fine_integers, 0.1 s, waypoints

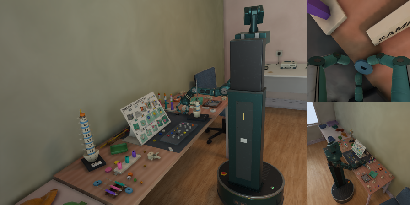R -16 582 5, -8 19 -98, 37 -91 -21, 47, tips 0 -32 137, 27 16 137, -27 16 137. Base. Camera -1733 -424 841, 74 58 -33, 58 -81 -12
-1581,58180,491,-28836,-5638,646,4667,0,-3210,13655,2726,1574,13689,-2713,1566,13655,0,0,0

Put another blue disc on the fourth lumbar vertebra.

-1557,58128,484,-28884,-5554,537,3765,0,-2810,13655,2226,1274,13689,-2313,1266,13655,61,0,2
